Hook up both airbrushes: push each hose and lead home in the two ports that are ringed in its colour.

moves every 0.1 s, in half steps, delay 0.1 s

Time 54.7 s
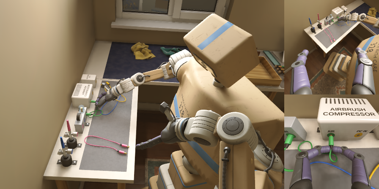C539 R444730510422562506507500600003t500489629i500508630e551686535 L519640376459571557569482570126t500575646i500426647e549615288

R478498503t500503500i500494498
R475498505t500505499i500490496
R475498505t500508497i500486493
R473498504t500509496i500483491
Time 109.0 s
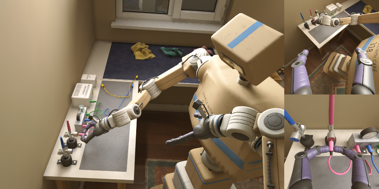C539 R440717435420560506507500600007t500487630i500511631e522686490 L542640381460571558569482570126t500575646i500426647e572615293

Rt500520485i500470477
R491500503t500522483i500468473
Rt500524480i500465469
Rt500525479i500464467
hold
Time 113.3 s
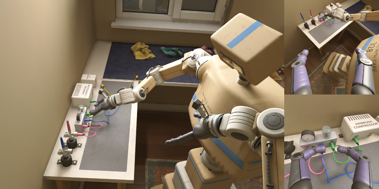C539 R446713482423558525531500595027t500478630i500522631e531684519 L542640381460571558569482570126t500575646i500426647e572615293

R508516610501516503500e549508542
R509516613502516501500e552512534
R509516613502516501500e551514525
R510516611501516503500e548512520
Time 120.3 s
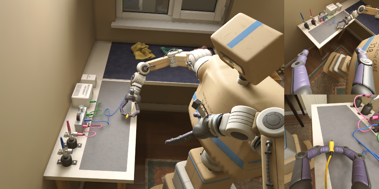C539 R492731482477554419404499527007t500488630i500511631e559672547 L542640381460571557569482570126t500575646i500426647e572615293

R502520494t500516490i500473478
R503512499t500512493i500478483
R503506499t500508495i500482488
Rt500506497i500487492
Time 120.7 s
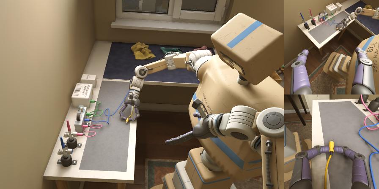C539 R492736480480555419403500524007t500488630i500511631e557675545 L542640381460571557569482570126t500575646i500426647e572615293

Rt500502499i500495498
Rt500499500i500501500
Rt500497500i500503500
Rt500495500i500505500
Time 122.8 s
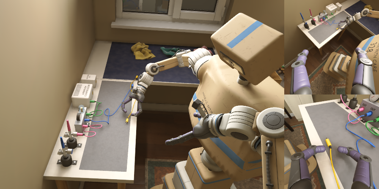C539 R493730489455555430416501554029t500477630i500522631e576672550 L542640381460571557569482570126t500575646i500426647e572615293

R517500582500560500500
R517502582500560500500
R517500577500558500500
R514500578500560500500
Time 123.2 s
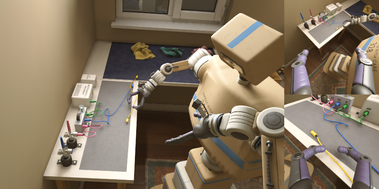C539 R496729507430556454446501584029t500477630i500522631e598674545 L542640381460571557569482570126t500575646i500426647e572615293

R513500576500560500500
R515500576500560500500
R515500576500558500500e537518459
R512500578500560500500
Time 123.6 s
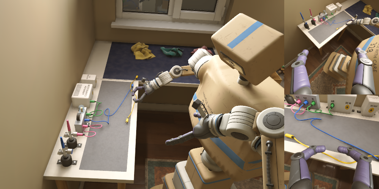C539 R498728525418556488486502599029t500477630i500522631e611679535 L542640381460571557569482570126t500575646i500426647e572615293

R512500578501560498500
R510498577501558498500
R509498575500558500500
R508498578502560501500
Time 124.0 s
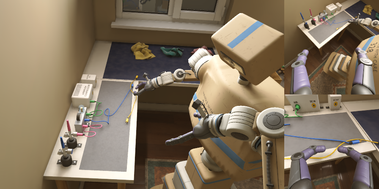C539 R501728542421557523529502596029t500477630i500522631e614685527 L542640381460571557569482570126t500575646i500426647e572615293

R508498577503560499500
R508500578501560498500e440558459
R508500578501560498500e422548476
R507500582501560498500e401538499
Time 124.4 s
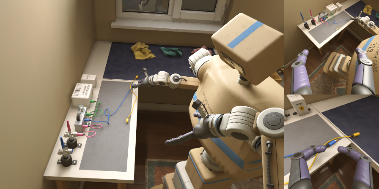C539 R503727560438557554566502575029t500477630i500522631e606697517 L542640381460571557569482570126t500575646i500426647e572615293

R507502580501558498500e387522524
R506504578501556498500e379504542
R505502569503548499500
R503504554503536499500
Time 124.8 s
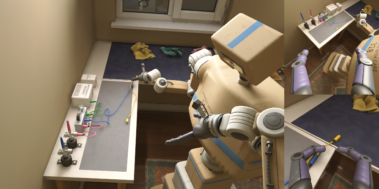C539 R505727577465559573591502542029t500477630i500522631e586702519 L542640381460571557569482570126t500575646i500426647e572615293

R501504536503524499500
R499504521503514499500
R499504510
R501502504
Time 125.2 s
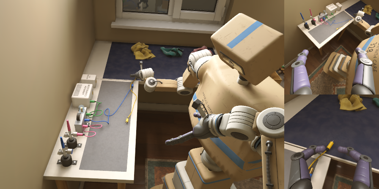C539 R506728585480558579597501524029t500477630i500522631e574701521 L542640381460571557569482570126t500575646i500426647e572615293

hold
hold
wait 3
R501504503
hold
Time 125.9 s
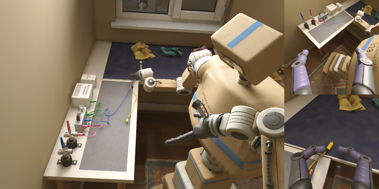C539 R506728585481558579597501523029t500477630i500522631e573701521 L542640381460571557569482570126t500575646i500426647e572615293

hold
hold
R497510509500498500500
R490518518
R487528519500498500500
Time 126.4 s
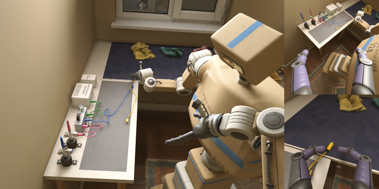C539 R506729586480558579597500524029t500477630i500522631e573702521 L542640381460571557569482570126t500575646i500426647e572615293

R488534517500496500500
R494530511
R499522502t500504500i500495500
R503514499
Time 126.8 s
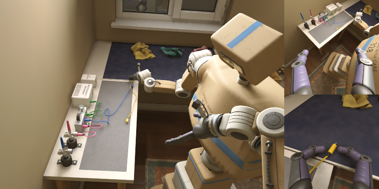C539 R503735590479558579597500525029t500477630i500522631e572703518 L542640381460571557569482570126t500575646i500426647e572615293

R503508499i500495500
Rt500503500i500495500
Ri500495500
Rt500503500i500495500
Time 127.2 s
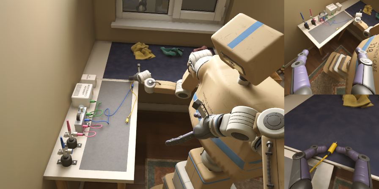C539 R503736589479558579597500526020t500481630i500517630e572704517 L542640381460571557569482570126t500575646i500426647e572615293

Rt500503500i500495500
Rt500503500i500495500
Rt500504500i500495500
Rt500502499i500495498
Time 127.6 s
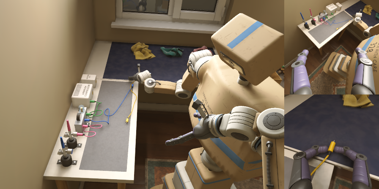C539 R503736589479558579597501526012t500484630i500513630e572704517 L542640381460571557569482570126t500575646i500426647e572615293

Rt500509494i500485490
Rt500516489i500475480
Rt500517489i500474479
Rt500518490i500472479
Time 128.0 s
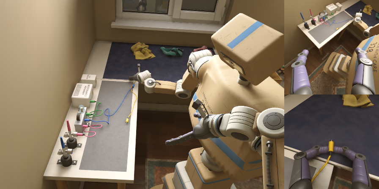C539 R503736590479558579597500526008t500486628i500511629e572704517 L542640381460571557569482570126t500575646i500426647e572615293

Rt500518489
Ri500472478
hold
R502506501
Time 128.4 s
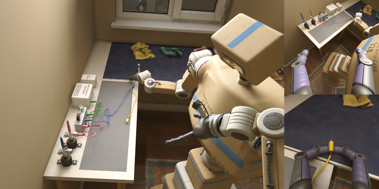C539 R503736589479558579597500526007t500487629i500511630e572704517 L542640381460571557569482570126t500575646i500426647e572615293

R500500500500496500500
R498494499500492500500
R487486494500484500500t500516489i500473478
R474480483500474500500t500513492i500477483e524498504
R456480473500462500500t500509495i500482488e526502498
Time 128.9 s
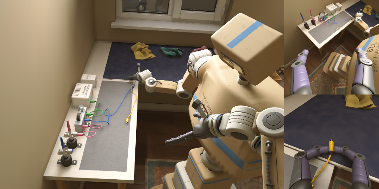C539 R501735589474558577595500531007t500487629i500511630e574704517 L542640381460571557569482570126t500575646i500426647e572615293

R444484467500454500500e516506489
R430488462499448502500t500511494i500480486e503508484
R421490457499444502500t500513492i500477483e489504488
R418494454499442502500t500515491i500475480e477500499
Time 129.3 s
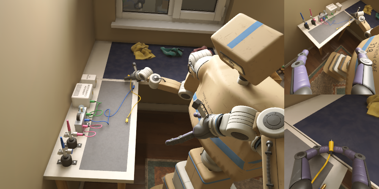C539 R489731582453558566581500559007t500487629i500511630e578705515 L542640381460571557569482570126t500575646i500426647e572615293

R416496453499442502500t500517489i500473477e466492514
R418496454499442502500t500517488i500472475e457484528
R418496454497444501500e448474537
R416494455497444501500e438466547
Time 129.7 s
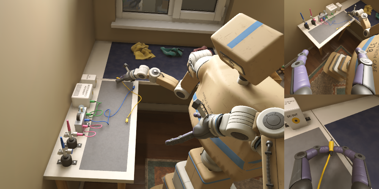C539 R471730572430558542551499586007t500487629i500511630e572703517 L542640381460571557569482570126t500575646i500426647e572615293

R420494461497446501500
R427496465499452502500
R439496474499462502500
R451496482500472500500
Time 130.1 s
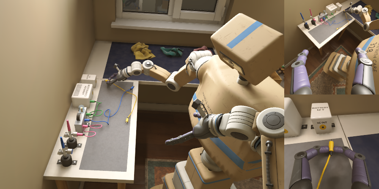C539 R454729563420558514517500599007t500487629i500511630e559696526 L542640381460571557569482570126t500575646i500426647e572615293

R470498490498484499500
R482500496500492500500t500516490i500473478
R494500500500496500500t500514491i500475480
Rt500511494i500479485
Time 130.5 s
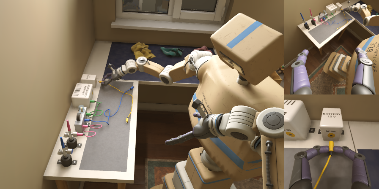C539 R446729560418558502503500600007t500487629i500511630e550689530 L542640381460571557569482570126t500575646i500426647e572615293

R500500500t500507497i500484490
Ri500485490
hold
hold
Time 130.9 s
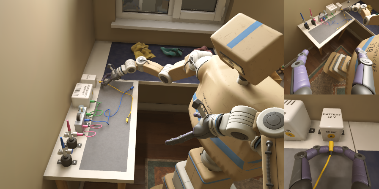C539 R445729561419558501502501600007t500486629i500510631e549689530 L542640381460571557569482570126t500575646i500426647e572615293

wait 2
R501500498
Rt500509495i500483487
R499498497t500510494i500481486
R496498499500498500500t500512494i500480485
R494498498
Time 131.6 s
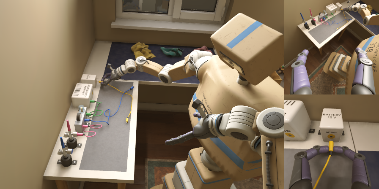C539 R445729560419558501502501600007t500486629i500510630e549688530 L542640381460571557569482570126t500575646i500426647e572615293

R494498498
R494500498
R492500499
R492498499
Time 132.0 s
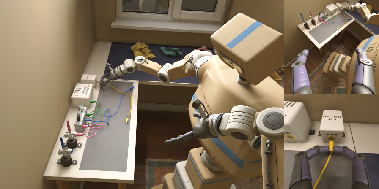C539 R443729560419558501501501600007t500487629i500510631e547687531 L542640381460571557569482570126t500575646i500426647e572615293

R492498499
R492498499t500513493i500478483
R490498499t500515491i500474480
R491500497t500518489i500472477
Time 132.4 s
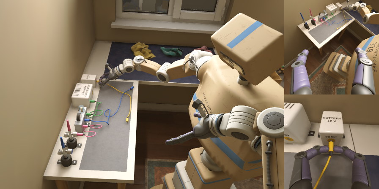C539 R442729561419558500501501600007t500486630i500510630e545686531 L542640381460571557569482570126t500575646i500426647e572615293

R491500497t500520486i500469473
Rt500522484i500467469
Rt500524482i500465465
hold
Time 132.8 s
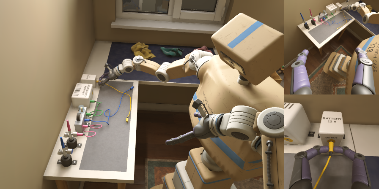C539 R441729560419558501501501600007t500487629i500511630e545685530 L542640381460571557569482570126t500575646i500426647e572615293

hold
R490498499
R485498499
R484498499
R486498498
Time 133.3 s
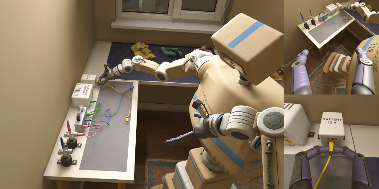C539 R440729561419558500501501600007t500487629i500511630e544685530 L542640381460571557569482570126t500575646i500426647e572615293

Rt500524480i500465467
R488498498
hold
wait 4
R494498498
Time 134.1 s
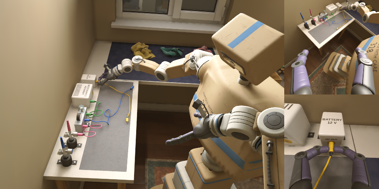C539 R440729560419558501501501600007t500487629i500511630e543684530 L542640381460571557569482570126t500575646i500426647e572615293

R500498500t500519486i500470477
Rt500507496i500488494
R499500497t500499500i500501500
R499500497t500497500i500503500
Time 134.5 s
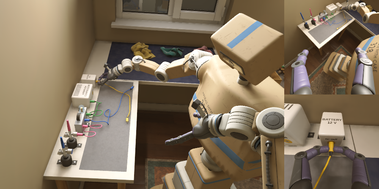C539 R440729561419558501501501600007t500487629i500511630e544685530 L542640381460571557569482570126t500575646i500426647e572615293

Rt500495500i500505500
Rt500493500i500507500
Rt500496500
Rt500499500i500503500
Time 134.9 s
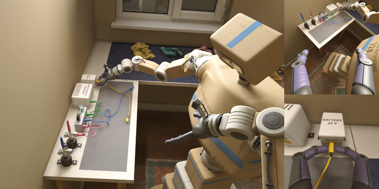C539 R439729560419558500501501600019t500481629i500516630e543685530 L542640381460571557569482570126t500575646i500426647e572615293

Rt500501501
hold
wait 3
R503498497
hold
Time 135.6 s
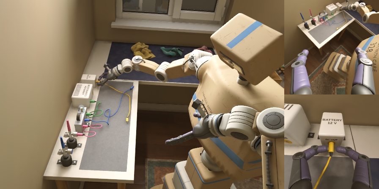C539 R440729560419558501501501600020t500481630i500518630e544685530 L542640381460571557569482570126t500575646i500426647e572615293

hold
hold
R507494498500504500500t500496500i500504501
R515488499500508500500
R531482502502518501500
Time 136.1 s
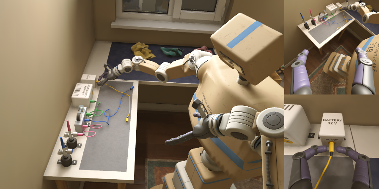C539 R440728560419558501502501600021t500481630i500518630e545686530 L542640381460571557569482570126t500575646i500426647e572615293

R546476507502530501500i500502500
R562476516499542502500
R572480526499550502500
R580486533502558501500
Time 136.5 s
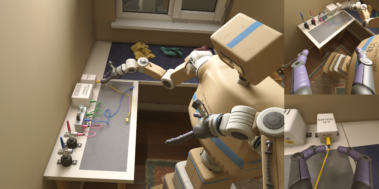C539 R449724562420558518522500598028t500477630i500522631e555695525 L542640381460571557569482570126t500575646i500426647e572615293

R583490536502560501500e558526477
R583494536500560500500e553510499
R583494536500560500500
R582494538502562501500
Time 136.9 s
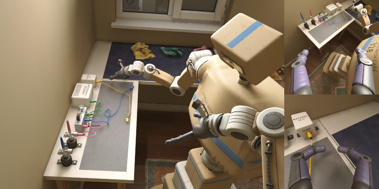C539 R466721571434558549560500580029t500477630i500522631e568701520 L542640381460571557569482570126t500575646i500426647e572615293

R582494538502562501500
R584496538502562501500e491424596
R582496540501560498500e471408600
R575496542501556498500
